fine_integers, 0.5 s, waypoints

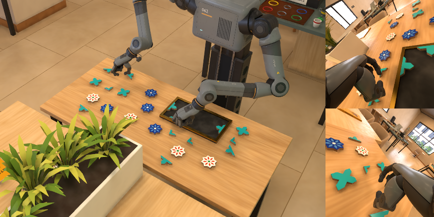R 356 -433 56, 2 1 -100, 64 -77 0, 14, tips 17 25 107, 26 67 109, 6 44 75, -13 41 66. L 473 70 58, 1 2 -100, -77 64 0, 6, tips 17 -30 108, 25 -62 109, 6 -44 74, -13 -40 66. Base. Camera 1612 747 1364, -60 -43 -67, -60 80 3
35565,-43313,5560,-29540,-10620,-265,1355,1699,2534,10740,2580,6701,10879,560,4377,7456,-1314,4060,6636,47338,6979,5763,-13238,28320,164,603,1722,-3043,10784,2534,-6229,10904,560,-4363,7449,-1312,-4035,6644,0,0,0

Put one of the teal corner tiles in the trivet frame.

33314,-55516,3472,-30629,-7210,-6,1363,1671,2492,10731,2583,6707,10875,560,4392,7423,-1325,4059,6647,51149,2803,3402,-9120,29882,-14,648,1723,-2997,10777,2529,-6269,10905,560,-4344,7458,-1320,-4034,6655,-4,0,3
